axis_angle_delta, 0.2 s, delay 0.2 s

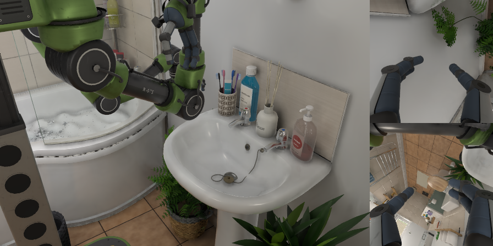R 309 -279 1290, -26 -44 -86, 85 32 -42, 69, tips 0 -44 144, 12 42 144, -12 42 144. L 706 214 908, 73 -13 -67, -61 30 -73, 61, tips 0 45 146, 12 -24 147, -12 -42 147. Camera -103 -941 1582, 46 72 -52, 84 -55 -2

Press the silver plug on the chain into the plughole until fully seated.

right position: 6.5 -1.7 -11.6; rotation: -0.32 0.35 0.88 35.3; gripper: 5.4; thumb: 0.0 0.8 -0.9; index: 0.0 -0.8 -0.9; middle: 0.0 -0.8 -0.9
left position: 1.9 -1.2 7.4; rotation: 0.47 -0.32 -0.82 20.3; gripper: 3.3; thumb: 0.0 -1.9 0.0; index: 0.0 0.4 0.0; middle: 0.0 1.9 0.0
